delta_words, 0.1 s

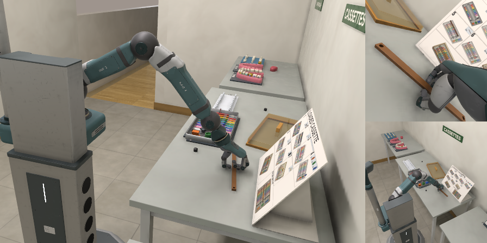R 252 660 1035, 0 100 1, 99 0 -15, 11, tips 17 29 106, 18 66 107, 6 43 74. Base. Camera 656, 3 41 91, 100 -7 0

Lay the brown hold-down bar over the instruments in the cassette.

R right 0 tipaway 0 close 6t500505500i500496501m500500500 B500500500
